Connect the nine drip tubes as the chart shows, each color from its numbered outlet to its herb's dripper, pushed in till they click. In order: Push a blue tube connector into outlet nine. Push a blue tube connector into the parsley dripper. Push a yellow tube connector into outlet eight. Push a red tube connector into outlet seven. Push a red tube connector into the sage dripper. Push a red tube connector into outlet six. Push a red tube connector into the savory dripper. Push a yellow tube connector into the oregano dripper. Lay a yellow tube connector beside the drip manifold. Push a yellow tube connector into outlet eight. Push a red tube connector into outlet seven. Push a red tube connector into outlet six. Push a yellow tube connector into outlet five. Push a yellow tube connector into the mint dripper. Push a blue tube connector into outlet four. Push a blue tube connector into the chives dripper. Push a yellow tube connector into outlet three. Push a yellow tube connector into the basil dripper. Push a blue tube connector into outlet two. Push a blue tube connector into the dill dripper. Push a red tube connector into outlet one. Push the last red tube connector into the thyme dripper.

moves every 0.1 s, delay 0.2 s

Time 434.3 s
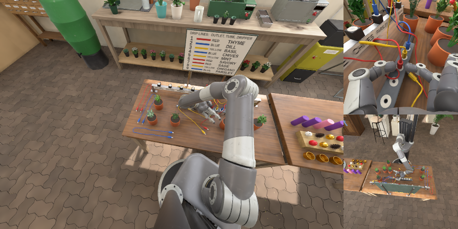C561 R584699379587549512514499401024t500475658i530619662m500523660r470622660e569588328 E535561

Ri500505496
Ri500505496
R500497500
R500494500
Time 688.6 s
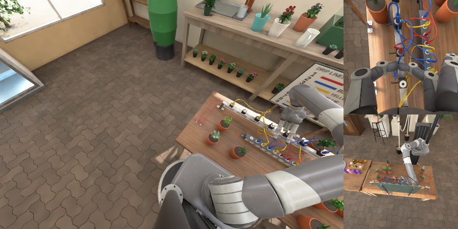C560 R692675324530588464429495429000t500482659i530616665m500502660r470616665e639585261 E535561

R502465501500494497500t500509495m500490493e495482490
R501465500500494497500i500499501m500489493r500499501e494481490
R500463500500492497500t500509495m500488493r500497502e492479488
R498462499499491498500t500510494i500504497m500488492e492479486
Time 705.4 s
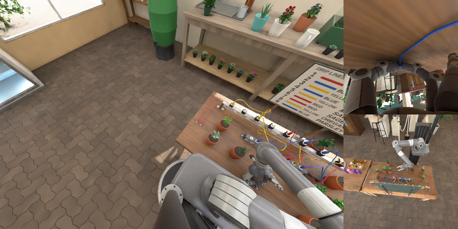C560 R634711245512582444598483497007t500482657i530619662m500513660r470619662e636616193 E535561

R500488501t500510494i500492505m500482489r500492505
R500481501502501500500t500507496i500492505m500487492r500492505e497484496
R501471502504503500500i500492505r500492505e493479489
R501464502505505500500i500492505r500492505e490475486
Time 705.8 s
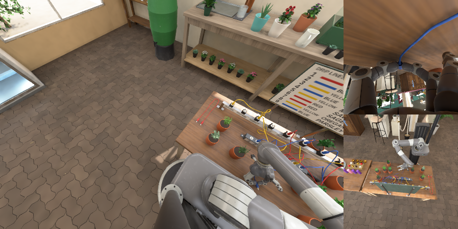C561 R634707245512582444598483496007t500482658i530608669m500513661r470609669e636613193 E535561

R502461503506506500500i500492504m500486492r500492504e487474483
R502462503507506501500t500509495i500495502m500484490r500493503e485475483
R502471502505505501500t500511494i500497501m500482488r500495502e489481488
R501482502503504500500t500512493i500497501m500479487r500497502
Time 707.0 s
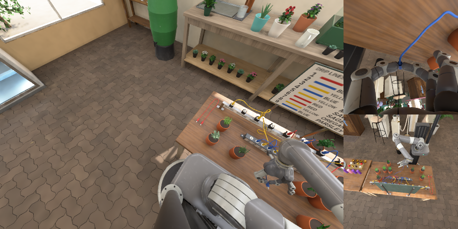C561 R635684247506589455597484482007t500482658i530592677m500512661r470594677e628596183 E535561

R508475508509509499500e487494484
R510471509511510498500m500486491e486497485
R511470510511511498500t500509495i500501500m500484490e486494485
R511469510511511497500t500511494m500482488e486492487
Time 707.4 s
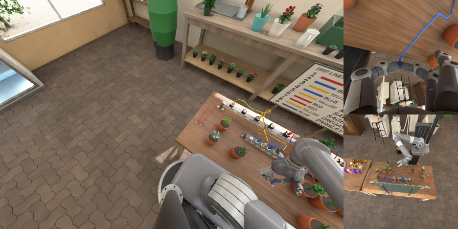C560 R638674251503594467594486469007t500482658i530594676m500512661r470594677e623594177 E535561

R510469511511511496500t500512493m500479486e487493488
R510469511511511496500t500513492m500477484e488493489
R510469511511511496500t500515491m500475482e488493490
R510470510510511495500m500477484e489494491
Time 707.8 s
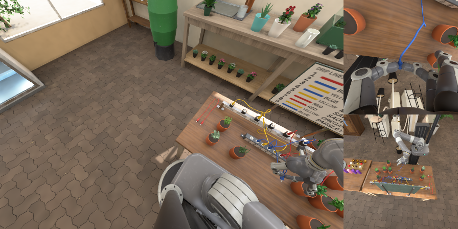C560 R643662255504598480588487453006t500482658i530595676m500511660r470594677e619591173 E535561

R509470510510511494500e490494493
R509469513510511493500e491493494
R509469515510511493500e493492497
R509470517510511493500t500514491i500499500m500479485e495490500
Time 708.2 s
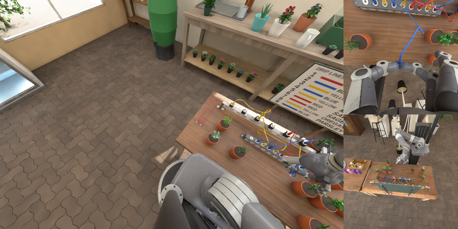C560 R647648260510599495577489437006t500482658i530595676m500512660r470594677e614588170 E535561

R509470519509511492500t500515490m500476483e497489502
R509470520509511491500e498487505
R508470521508511490500t500514491m500479485e498485506
R508470521508511490500t500512492m500481487e498483508
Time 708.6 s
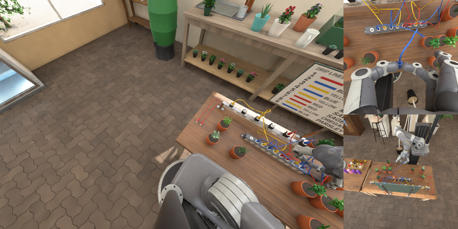C560 R651635268522597506564490424006t500482658i530594676m500512660r470594677e611583170 E535561

R507470521508511490500t500514491m500479485e498482509
R508470521507511489500t500513492m500479487e498479511
R508470521506511489500t500514491m500479485
R508470522506511489500t500515490m500477484
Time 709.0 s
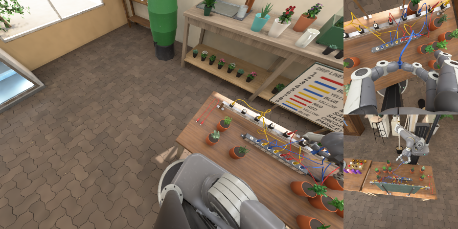C560 R655621278538592512548491413006t500482658i530594676m500512660r470594677e611575173 E535561

R508470522506511488500t500512492i500499501m500481487r500499500
R508470521505511488500t500509494m500485491r500498501e494472521
R508472522504511488500t500511493m500483489r500499500e494471525
R509477525504511488500t500512492i500501500m500481487r500501500e493468532
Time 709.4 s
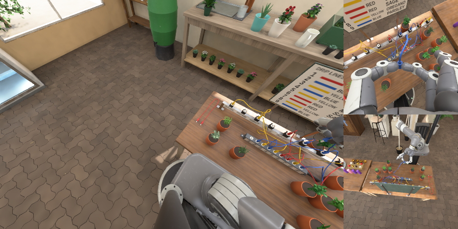C560 R659608287555583511531492405006t500482658i530594677m500512661r470593677e608562181 E535561

R509484528503512488500t500514491m500479485e492465539
R510493530502513489500t500515490i500501499m500477484e491464549
R511500533502514490500e490466556
R510503531501513491500e490471558
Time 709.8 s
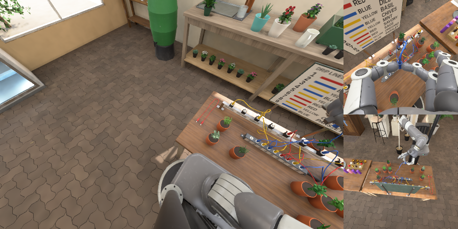C560 R664599300570571501509493401006t500482658i530594677m500512661r470594677e604543202 E535561

R509504529500512492500e487475558
R508507526500510492500e482479556
R506511522500508494500e487487548
R505513518500507495500e500498539
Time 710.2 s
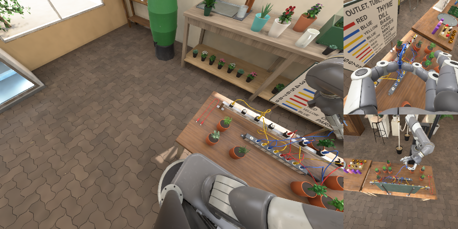C560 R668600312577563489491494401006t500482658i530594676m500512661r470594677e600534221 E535561

R504523516500506496500e513507535
R502538517500505497500e522515534
R500548516500505498500t500514491m500479486e526520535
R499552514500505498500t500515490m500477484e526524534
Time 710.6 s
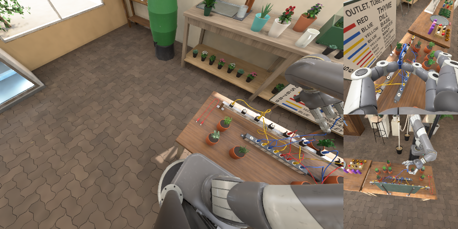C560 R670608320580557480479495402006t500482658i530594676m500512661r470594677e600532241 E535561

R499552513500504499500e524526534
R500551513500503499500e522528533
R502549513500503499500e521530530
R504549512e521531527
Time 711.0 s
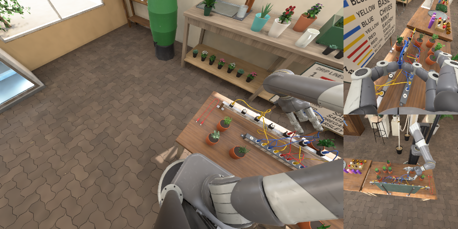C560 R670631326579555474472495404006t500482658i530594676m500512661r470594677e611542256 E535561

R507546510e519531522
R509545509501500500500e518531518
R511543507504501499500e517530513
R512541505507502499500e516527508
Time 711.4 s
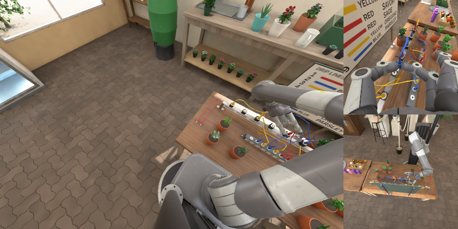C560 R673654331579554471469495405006t500482658i530594676m500512661r470594677e622559271 E535561

R510537501507502499500e513523504
R507531500506501499500e510520503
R503523500e508514501
R501514500
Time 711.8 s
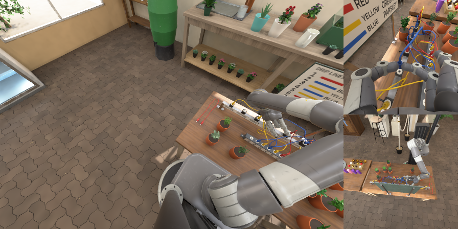C560 R677669332579555473466503406006t500482658i530594676m500512661r470594677e626568274 E535561

R500507500t500514491m500479486
Rt500511494i500498501m500482490r500498500
R500500500501500500500t500508496i500497501m500487493
Ri500498501
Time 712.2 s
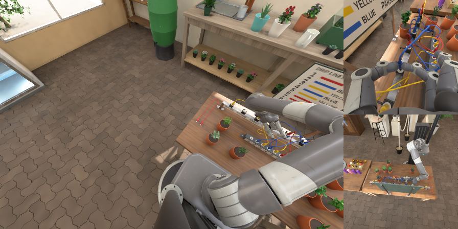C561 R678675333579555474466505406006t500482658i530594676m500512661r470594677e629573275 E535561

Ri500501500r500501500
Rt500509495
R500501499
R499502499499500499500
R499505499498500498500
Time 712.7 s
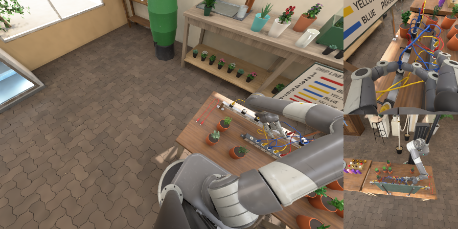C560 R678675333579555474466506406006t500482659i530594677m500511661r470593677e629573275 E535561

R499507500498500497500r500501499
R499507500
R499504500
R500503500
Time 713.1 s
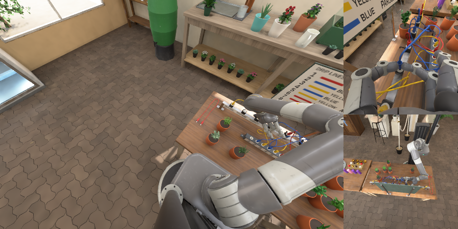C561 R678677332581553473466505406006t500482659i530594677m500511661r470593677e628575277 E535561

hold
Rt500510494m500485491
Rt500512493i500501500m500482489
Rt500514492m500479487
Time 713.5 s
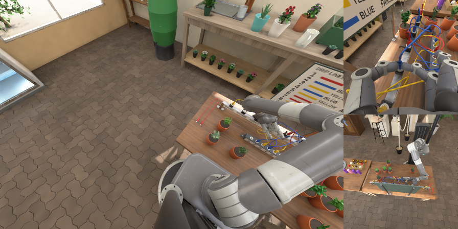C560 R678678332581552473466505406006t500482659i530594677m500511661r470594676e628575278 E535561

R500502500t500515491m500477485
R499503500t500517490m500475483
R499506500
R499509500t500517489
R500510500m500474483e504509500
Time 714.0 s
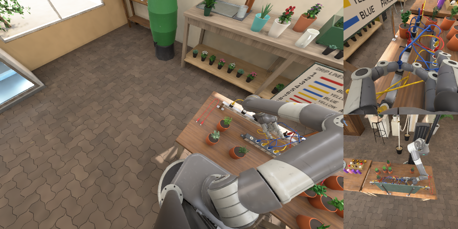C560 R678678333581552473466505406006t500482659i530595677m500511661r470594676e628576279 E535561

R500511499
R500511499
hold
R500504500
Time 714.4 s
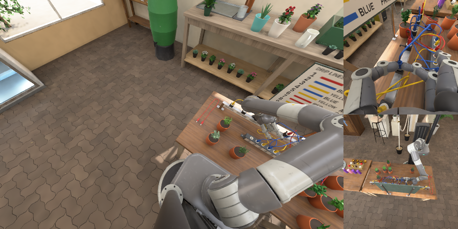C560 R678680333581552473466505406006t500482659i530595677m500511661r470594676e629578279 E535561

R500501500
R500500499
hold
hold
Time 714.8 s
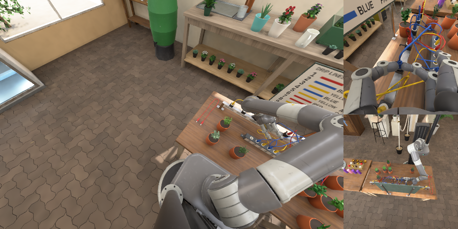C560 R677680333581552473466505406006t500482659i530595677m500511661r470594676e629577279 E535561

Rt500516490i500500499m500477485
R500500500t500510493i500509495m500486490r500509496
Rt500500497i500521487m500501497r500517491
Rt500493499i500522486m500511499r500522487
Rt500492500i500516489m500512500r500521485
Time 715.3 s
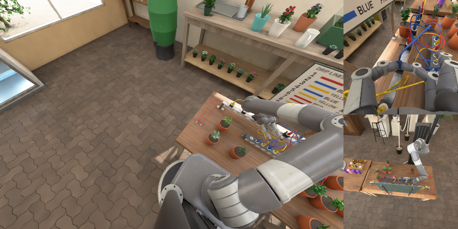C560 R677680332581552473466505406006t500482659i530599674m500511661r470598675e629577279 E535561

Rt500493500i500511492m500511501r500520484
Rt500497500i500507495m500505501r500518485
Ri500506495m500501500r500513488
R499499500r500507494
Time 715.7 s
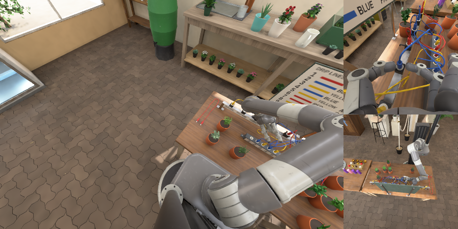C560 R678680332581552473466505406024t500475658i530621660m500522660r470622659e629577279 E535561

R497497501r500497503
R494492502r500495505
R491482503500500501500
R489472504501500503500e493480492
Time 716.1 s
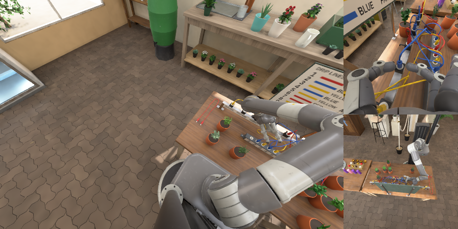C560 R676679333581552473466505406025t500475658i530625657m500523660r470629652e628577279 E535561

R488461504501500504500e492473484
R487456503501499506500e490469481
R480459506501496508500e489469479
R471466509501494509500e489473480
